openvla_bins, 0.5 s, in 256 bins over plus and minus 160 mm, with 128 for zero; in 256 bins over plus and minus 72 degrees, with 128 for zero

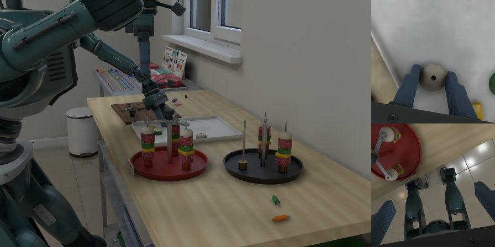R -99 -144 1016, -1 95 30, 7 30 -95, 110. L -76 -5 1624, 43 90 10, -38 27 -88, 35. Base. Camera 499, 0 -95 -30

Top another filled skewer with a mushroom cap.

128 128 128 128 128 128 255 139 95 105 128 128 128 77 128 128 128
